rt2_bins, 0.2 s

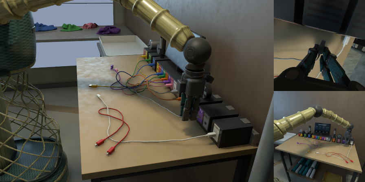R 856 -679 77, -1 0 -100, 3 -100 -1, 15. Base. Camera 564 -1401 523, 13 89 -43, 99 -13 2

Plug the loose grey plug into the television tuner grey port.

0 139 123 113 127 128 137 254 128 128 128
